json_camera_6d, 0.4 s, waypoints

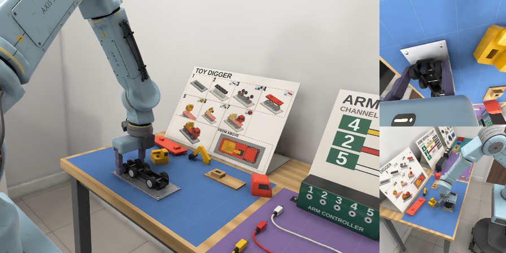R -141 104 792, -7 95 30, 66 -18 73, 62. Camera 372, 7 -95 -30
{"arm": {"position": [-0.141, 0.104, 0.792], "rotation": [-0.748, -0.250, 0.614, 0.660, -0.181, 0.729], "gripper": 0.062}}

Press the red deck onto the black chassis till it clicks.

{"arm": {"position": [-0.140, 0.100, 0.793], "rotation": [-0.748, -0.251, 0.614, 0.660, -0.184, 0.728], "gripper": 0.062}}
